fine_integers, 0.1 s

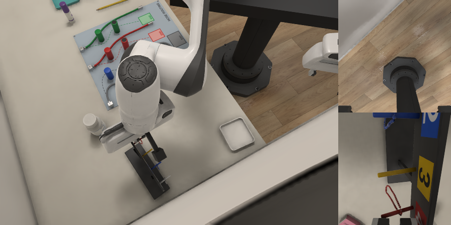R 872 -418 128, 18 -9 -98, 72 -67 19, 10. L 564 100 131, 0 0 -100, 0 -100 0, 80. Camera 1010 -285 743, -34 -10 -93, -22 98 -3
87229,-41840,12761,27317,11919,1871,969,56369,10018,13134,-31415,-1,2,8000

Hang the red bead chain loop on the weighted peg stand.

87229,-41847,12760,27317,11920,1872,985,56369,10015,13136,-31416,-1,1,8000
